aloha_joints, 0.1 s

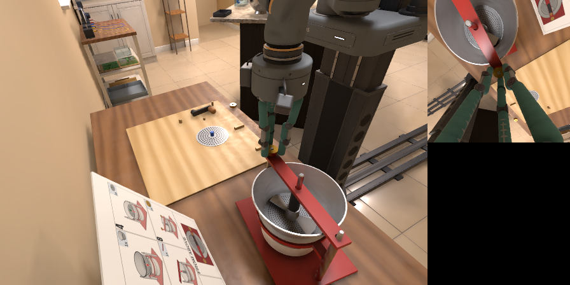R joints -53 30 43 100 -11 43 93, 516 279 187, 1 1 -100, 99 14 1, 27. Torso joints 862. Camera 785 586 533, -30 -71 -63, -89 44 -7
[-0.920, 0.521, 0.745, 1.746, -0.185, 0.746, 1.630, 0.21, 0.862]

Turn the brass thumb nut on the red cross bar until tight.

[-0.976, 0.601, 0.754, 1.722, -0.182, 0.758, 2.060, 0.14, 0.863]
